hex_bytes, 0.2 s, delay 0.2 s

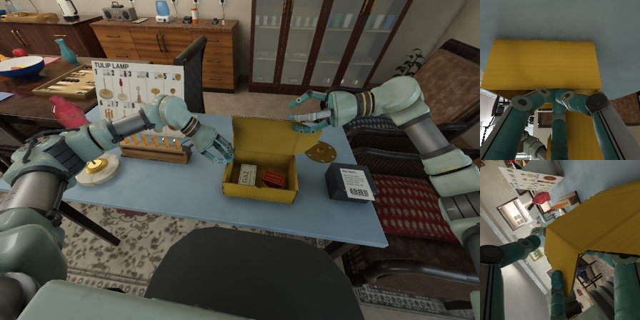R 160 295 439, -92 35 18, 3 54 -84, 56, tips 0 -37 147, 27 22 146, -34 15 146. L -42 452 426, 65 76 -5, -30 31 90, 0, tips 0 1 144, 3 -8 146, -7 -6 147. Base. Head 9 47. Camera 544, 0 74 67, 100 0 0

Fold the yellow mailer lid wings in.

86085B83386D8878069658008008008217E27FD80981C7FC800800800800800800B06800800800800800800800800800800800800800800
